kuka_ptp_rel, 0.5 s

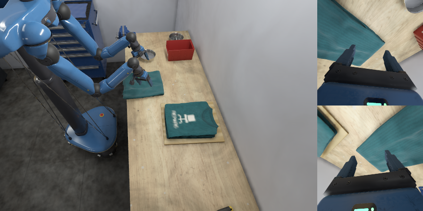R joints -8 20 109 2 -109 -51, 577 -136 1031, 33 8 -94, -82 51 -24, 83. L joints -12 21 107 1 -108 -49, 582 101 1031, 33 -9 -94, 84 48 25, 83. Torso joints 735. Base. Camera 510 -1022 1991, 11 57 -81, 99 -15 3

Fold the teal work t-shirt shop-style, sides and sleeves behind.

R: PTP_REL {A1 0.46, A2 -3.78, A3 8.14, A4 0.37, A5 -2.23, A6 -18.16}
R: GRIP(91.9)
L: PTP_REL {A1 0.43, A2 -3.70, A3 8.15, A4 0.23, A5 -2.50, A6 -18.27}
L: GRIP(91.4)
